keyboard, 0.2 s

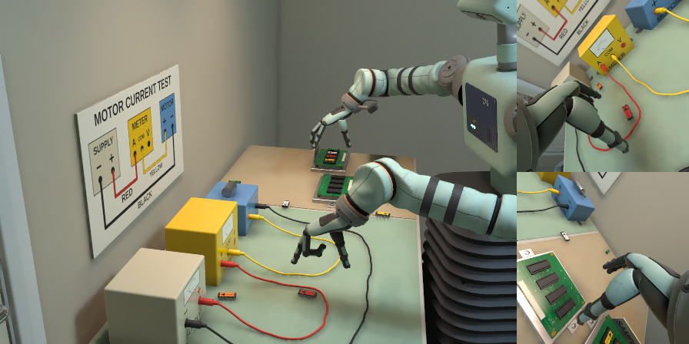R 210 510 1555, 0 100 1, -100 0 -4, 81, tips 13 -10 103, 18 89 104, 3 90 105. L 118 550 957, 0 100 0, 99 1 -14, 61, tips 13 11 103, 13 -89 104, 5 -36 63. Base. Camera 638, 0 36 93, 100 0 0

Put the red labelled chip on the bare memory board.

R> a1 f1 L> a1 f1
